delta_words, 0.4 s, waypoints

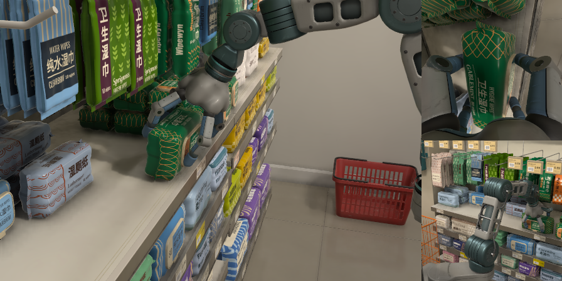R -59 380 1022, -48 86 13, 41 35 -84, 118, tips 0 -68 158, 69 0 159, 0 69 159, -68 0 158. Camera 443, 1 36 93, 100 -3 0

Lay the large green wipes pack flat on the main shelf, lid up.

R right 2 down 4 tipaway 0 close 20t500519500i469500498m500469498r530500498
